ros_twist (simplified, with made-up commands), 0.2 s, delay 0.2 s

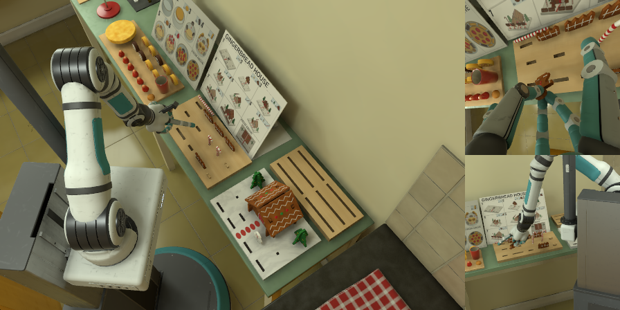R 71 557 113, 26 48 -84, -43 -72 -54, 4, tips 0 -10 146, 94 -31 143, 6 9 147, -6 8 147, -90 -29 145. Base. Camera 463 -302 1370, -9 50 -86, 99 9 -6

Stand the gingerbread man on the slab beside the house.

twist: {linear: {x: 0.020, y: 0.000, z: -0.005}, angular: {x: -0.25, y: 0.22, z: -0.18}}
gripper: {position: 0.000}
thumb: {thumb_x: 0.000, thumb_y: 0.000, thumb_z: 0.000}
index: {index_x: -0.012, index_y: 0.004, index_z: 0.004}
middle: {middle_x: 0.000, middle_y: 0.000, middle_z: 0.000}
ring: {ring_x: 0.000, ring_y: 0.000, ring_z: 0.000}
little: {little_x: 0.000, little_y: 0.000, little_z: 0.000}
cmd_vel: {linear: {x: 0.000, y: 0.000}, angular: {z: 0.00}}
